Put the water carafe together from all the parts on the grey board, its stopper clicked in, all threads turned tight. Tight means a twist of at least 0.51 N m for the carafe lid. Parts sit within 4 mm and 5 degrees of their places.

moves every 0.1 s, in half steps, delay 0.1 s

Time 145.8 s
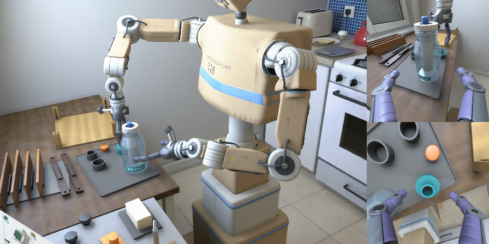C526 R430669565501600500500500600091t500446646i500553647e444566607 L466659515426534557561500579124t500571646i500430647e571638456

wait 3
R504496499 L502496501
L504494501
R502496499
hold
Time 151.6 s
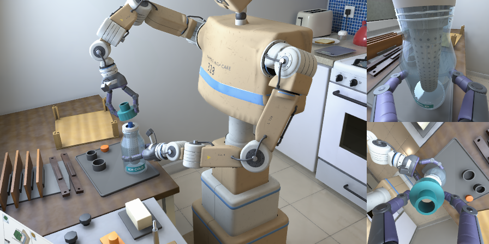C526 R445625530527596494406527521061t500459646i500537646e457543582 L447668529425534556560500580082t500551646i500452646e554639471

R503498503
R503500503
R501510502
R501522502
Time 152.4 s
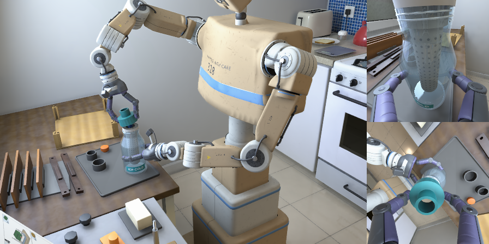C526 R444632530527596494406528522061t500459646i500537646e455547582 L447668529425534556560500580082t500551646i500452646e554639471

R506514500499500502500
R511504499500500506500
R513500499504500516500
R513502499507500527500
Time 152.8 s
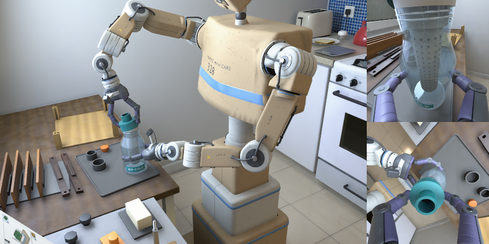C526 R445636530525597494406526522061t500459646i500537646e454549583 L447668529425534556560500580082t500551646i500452646e554639471

R513504498506500531500
R513506499505500526500
R506506502505500520500
R502506501503500511500
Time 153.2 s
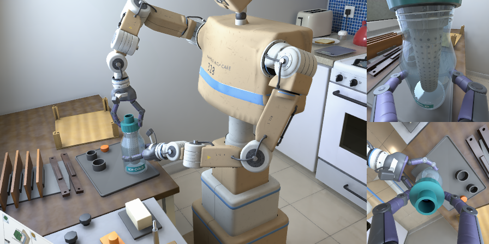C526 R446637530507600498403508522061t500459646i500537646e457545581 L448668529425534556560500580082t500551646i500452646e554639471

R501504502
hold
hold
R503500503500524500500
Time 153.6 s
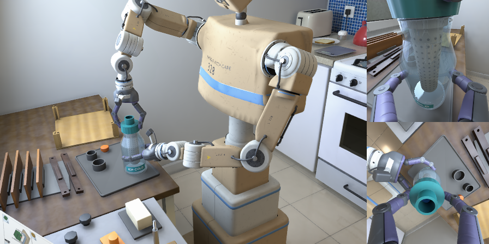C526 R446638530500600499403500522061t500459646i500537646e457545580 L447668529425534556560500580082t500551646i500452646e554639471

R503500503500550500500
R503500503500574500500
R503500503500592500500
R503500503500600500500
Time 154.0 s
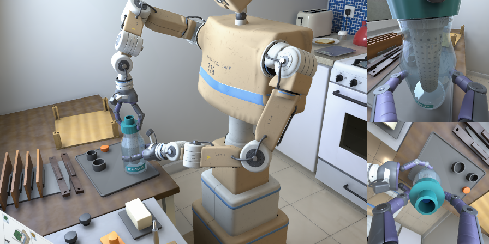C526 R446638530500600499415500553061t500459646i500537646e456547581 L448668529425534556560500580082t500551646i500452646e554639471

R503500503500602500500
R503500503500602500500e494516498
R503500503500602500500e499506498 L502496501500500500500
R503500503500602500500e498506499
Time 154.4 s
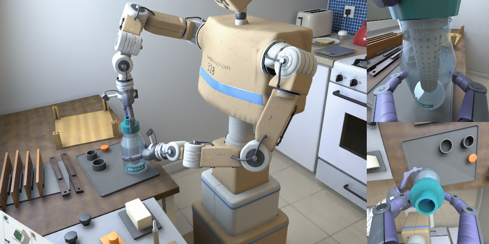C526 R447639530499600499466501594061t500459646i500537646e454551581 L448668529425534556560500580082t500551646i500452646e554639471

R503500503500602500500e501502496
R504500501498602499500
R504500501498602499500e501504496
R504500501500602500500e506496493
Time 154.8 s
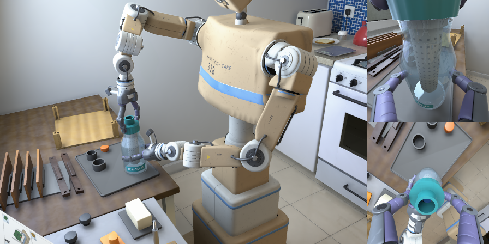C526 R447639530499600499550501587061t500459646i500537646e454551581 L448668529425534557560500580082t500551646i500452646e553639471

R504500501500602500500e504500493
R504500501498602499500e500506494
R504500501498602499500e500506494
R502500501500602500500e504500493
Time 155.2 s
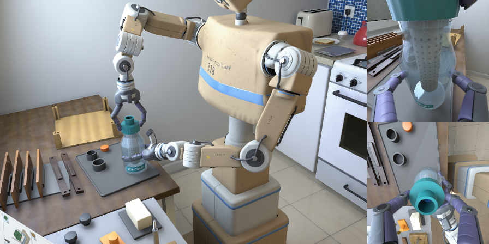C526 R447639530499600500596501528061t500459646i500537646e454551581 L447668529425534557560500580082t500551646i500452646e553639471

R502500501500602500500
R502500501500602500500e502504494
R502500501500604500500e504498495
R502500501500604500500e504500495
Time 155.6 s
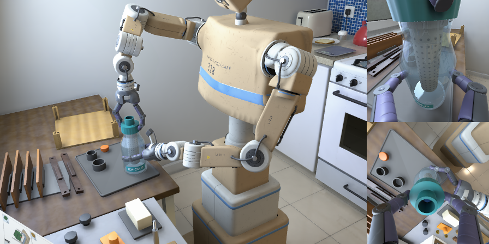C526 R447639529499600500589501454061t500459646i500537646e455551580 L447668529425534557560500580082t500551646i500452646e553639471

R502500501500600500500e501504496
R502500501500602500500e499508498
R501500502498602499500e499506496
R501500502498602499500e499506498
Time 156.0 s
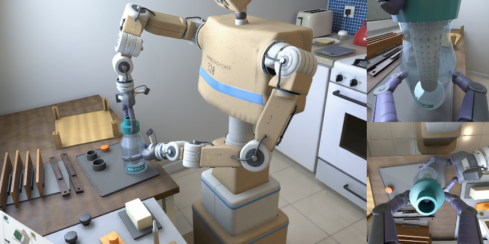C526 R447639529499600501531501405061t500459646i500537646e455551579 L447668529425534557560500580082t500551646i500452646e553639471

R501500502500604500500e501502496
R501500502500602500500e501504496
R501500502500598500500
R501500502498582499500e496510499
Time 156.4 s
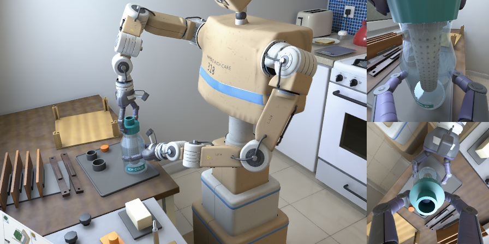C526 R447639529500600501457500410061t500459646i500537646e455551579 L448668529425534557560500580082t500551646i500452646e553639471

R501502502498562499500t500527494i500461487e500498500
R501502502500534500500t500509499i500486498
Rt500499500i500501500
Rt500497500i500503500
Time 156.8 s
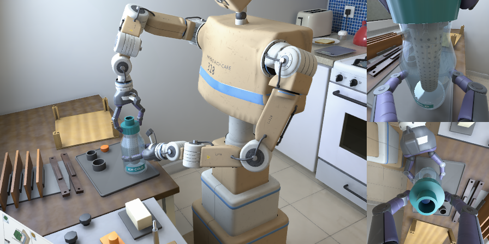C526 R446639529500600500420500440062t500458646i500537646e455552580 L447668529425534556560500580082t500551646i500452646e553639471

Rt500496500i500504500
Rt500492500i500510500
Rt500494500
Rt500498500i500505500
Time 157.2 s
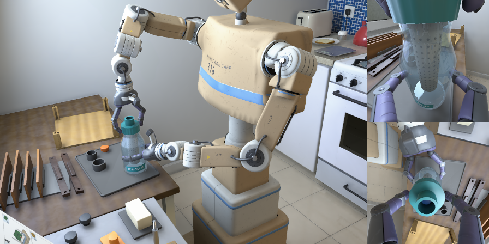C526 R446640529500600500420501440070t500454646i500541646e455552580 L447668529425534556560500580082t500551646i500452646e553639471

Rt500501500
R503496503t500502500
R505496504500496500500
R505496504500476500500
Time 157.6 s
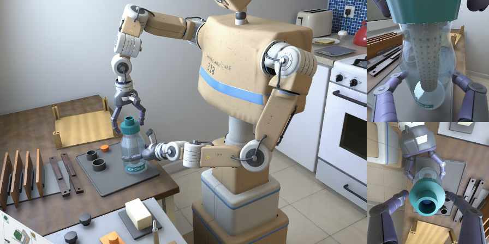C526 R446640529500600500420501439080t500451646i500548646e455552580 L447668529425534556560500580082t500551646i500452646e554639471

R504498501500452500500
R504498501500428500500
R504498501500408500500
R502496501500398500500e512480493
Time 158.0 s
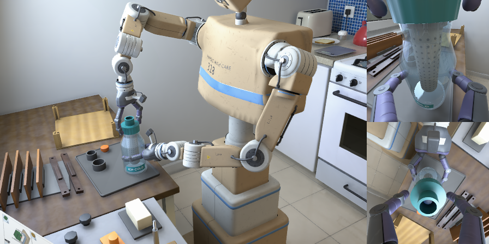C526 R447640530500600501453501412080t500452646i500548646e455550580 L447668529425534556560500580082t500551646i500452646e554639471

R501496502500398500500
R501498502500396500500
R504498501500398500500
R502496501499398502500
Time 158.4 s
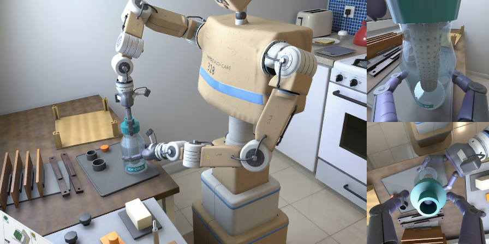C526 R447640530500600501529501404080t500452646i500548646e457546579 L447668529425534556560500580082t500551646i500452646e554639471

R501498502500398500500
R504498501500396500500e506496493
R504498501500396500500e501502496
R502496501499396502500e498504499
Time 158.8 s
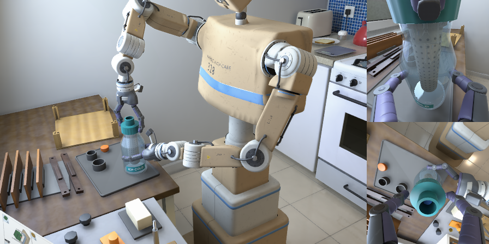C526 R447640530500600500582500443080t500452646i500548646e459543578 L447668529425534556560500580082t500551646i500452646e553639471

R501496502499398502500
R501498502500398500500e501502496
R502498501502398501500e499506498
R504498501500398500500e499506498
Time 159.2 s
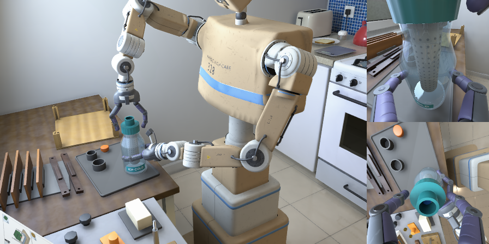C526 R447640530499600500598501518080t500452646i500548646e459543579 L447668529425534556560500580082t500551646i500452646e553639471

R504496501500396500500e498504499
R501496502499396502500e498504499
R502498501499398502500
R502498501500396500500e499504496
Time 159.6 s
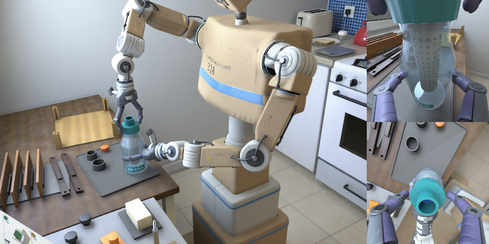C526 R447640530499600499549501587080t500452646i500548646e459543579 L447668529425534556560500580082t500551646i500452646e554639471

R502496501502396501500
R501498502500396500500e499506498
R504498501500398500500e496510499
R502498501500400500500e499506498
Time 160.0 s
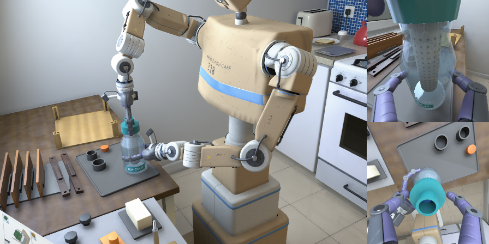C526 R447640530500600499482501598080t500452646i500548646e459543579 L447668529425534556560500580082t500551646i500452646e554639471

R501496502499396502500e501502498
R501496502500396500500e499504498
R502498501500400500500
R502498501500418500500
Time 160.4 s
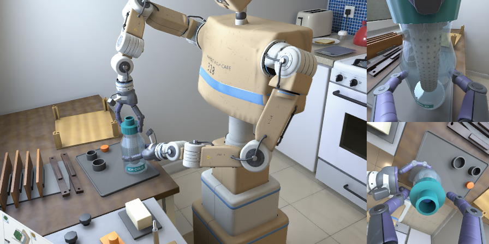C526 R447640530500600500414501550080t500452646i500548646e459543579 L447668529425534556560500580082t500551646i500452646e554639471

R504498501500436500500
R504496501500466500500
hold
hold
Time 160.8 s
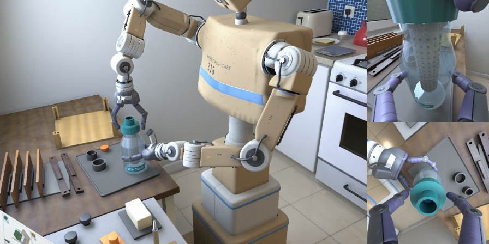C526 R447640530501600500401501513080t500452646i500548646e460541578 L447668529425534556560500580082t500551646i500452646e553639471

Rt500504500i500495500
hold
Ri500495500
Rt500503500i500495500
Rt500505500i500495500
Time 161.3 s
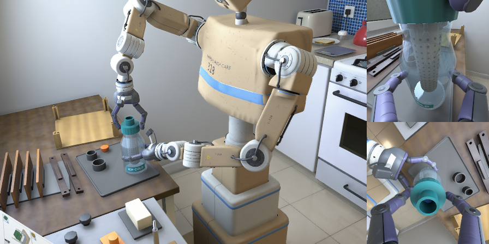C526 R447640530501600500401501514071t500455646i500543646e461541578 L447668529425534556560500580082t500551646i500452646e554639471

Ri500495500
Rt500505500i500500501
Rt500506500i500490499
Rt500519497i500470494
Rt500531492i500454484
Rt500534490i500451481
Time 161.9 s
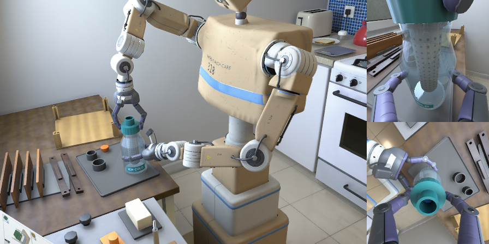C526 R447640530501600500401501514063t500460646i500540647e460541578 L447668529425534556560500580082t500551646i500452646e554639471

Rt500535489i500450480
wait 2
R502498501499524502500
R502498501500550500500
R501498502500574500500
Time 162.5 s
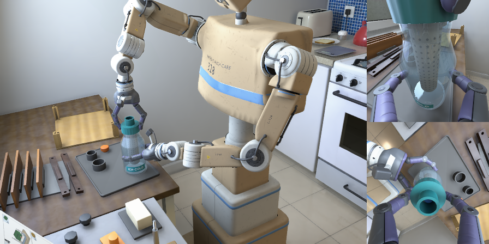C526 R447640530500600500402500520061t500461646i500539646e460542578 L448668529425534557560500580082t500551646i500452646e553639471

R501498502500592500500
R501498502500600500500
R501498502500604500500
R502498501500600500500
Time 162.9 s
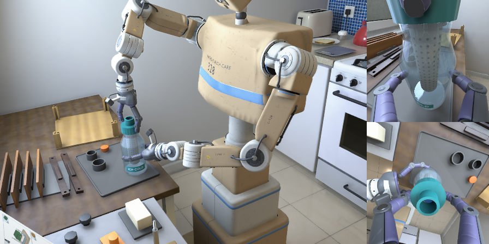C526 R447640530500600499434501575061t500461646i500539646e457545580 L447668529425534557560500580082t500551646i500452646e553639471

R502498501500602500500
R503498503499602502500
R503498503499602502500
R504498501500600500500e497514497
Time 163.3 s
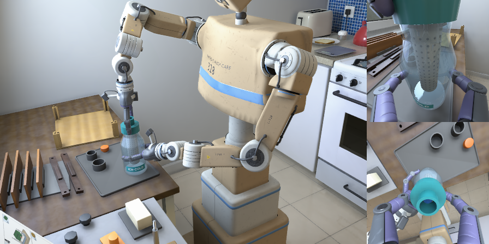C526 R447640530500600499505501600061t500461646i500539646e455550581 L447668529425534557560500580082t500551646i500452646e553639471

R502498501500604500500
R502498501500604500500e501504496
R501498502498602499500e501502496
R503498503500600500500e503498497
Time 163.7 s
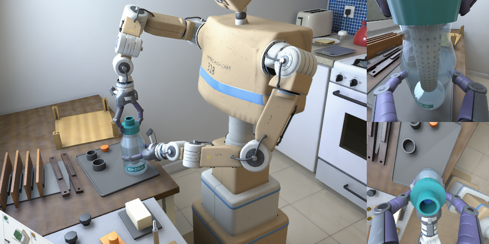C526 R447640529499600500566501575061t500461646i500539646e454552580 L448668529425534556560500580082t500551646i500452646e553639471

R503498503500600500500
R501498502500602500500e501502498
R501498502500602500500
R504498501500602500500e504498495
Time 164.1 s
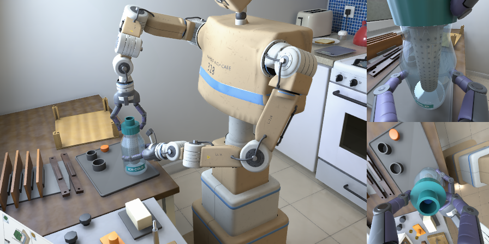C526 R447640530499600500600501499061t500461646i500539646e454552580 L447668529425534556560501580082t500551646i500452646e553639471

R504498501500604500500
R503498503500600500500e504498495
R503498503499602502500
R504498501499600502500e501502496
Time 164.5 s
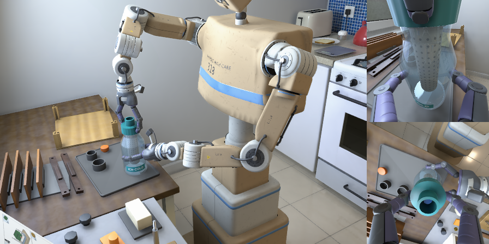C526 R447640530500600501571500430061t500461646i500539646e455552580 L447668529425534557560500580082t500551646i500452646e553639471

R502498501498600499500e503496497
R504498501500604500500
R504498501500604500500e501504496
R502498501498600499500
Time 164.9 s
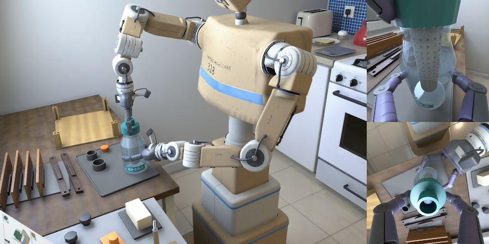C526 R447640530500600501502501400061t500461646i500539646e454552580 L448668529425534557560500580082t500551646i500452646e553639471

R501498502500596500500e501502498
R501498502500580500500
R504498501500560500500t500526494i500460488e501502496
R502498501500536500500t500509499i500486498
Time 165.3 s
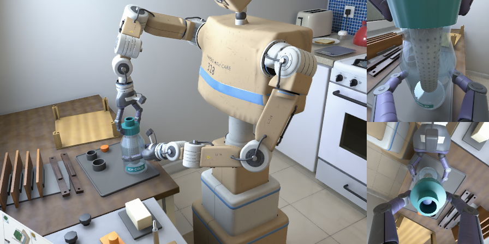C526 R447641530500600501437501422061t500461645i500539646e454553580 L448668529425534557560500580082t500551646i500452646e553639471

Rt500499500i500501500
Rt500497500i500503500
Rt500496500i500505500
Rt500492500i500508500
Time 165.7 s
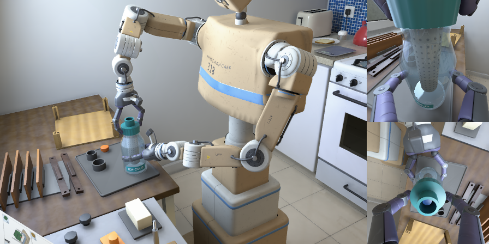C526 R447641530500600501426501433067t500458646i500542646e454553580 L447668529425534557560500580082t500551646i500452646e553639471

Ri500506500
R503498503t500496500i500503500
hold
hold
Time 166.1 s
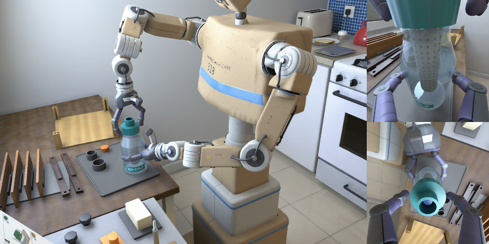C526 R447641530500600501426501433080t500451646i500548647e454553580 L447668529425534556560500580082t500551646i500452646e553639471

R502498501500496500500
R502498501500476500500
R504496501500452500500
R504496501500428500500
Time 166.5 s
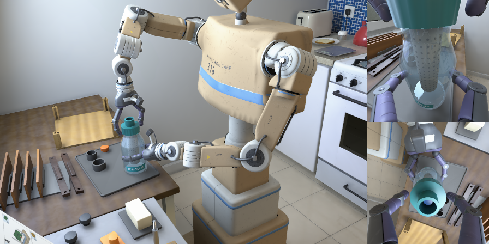C526 R447641530500600501431501427080t500451646i500548647e454552580 L447668529425534556560500580082t500551646i500452646e554639471

R502496501500410500500
R501498502500402500500e512480495
R503498503500400500500
R504496501500398500500
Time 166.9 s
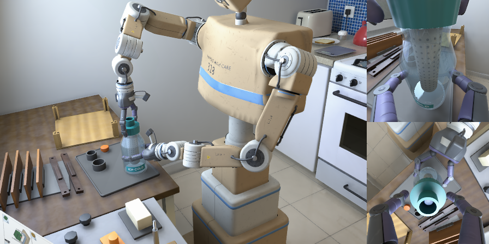C526 R447641530500600501487501401080t500451646i500548647e456549579 L447668529425534556560500580082t500551646i500452646e554639471

R502496501500398500500
R502498501500402500500
R502498501500400500500
R503498503500400500500e505492497
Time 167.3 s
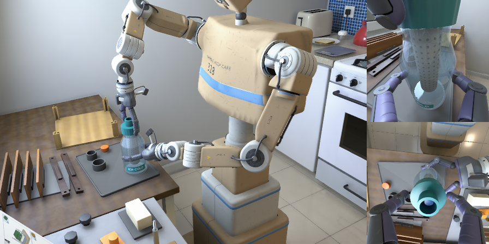C526 R447641530500600500560501420080t500451646i500548647e458545578 L447668529425534556560500580082t500551646i500452646e553639471

R503496503499400502500e500498500
R502496501499398502500e498504499
R502498501500398500500
R502498501500400500500e499506498
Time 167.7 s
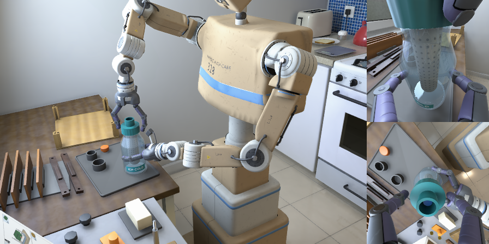C526 R447641530499600500598501483080t500451646i500548647e459544579 L447668529425534556560500580082t500551646i500452646e553639471

R504496501502404501500
R503498503502420501500e499506498
R501498502500440500500
R501498502500466500500
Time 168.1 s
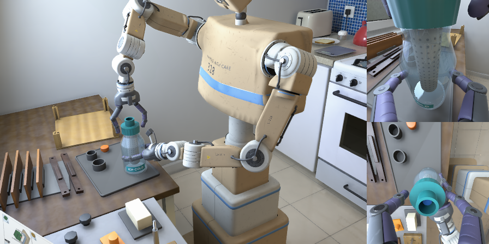C526 R447641530499600500587501550080t500451646i500548647e459544578 L448668529425534556560500580082t500551646i500452646e554639471

R502496501
hold
Rt500506500i500495500
hold
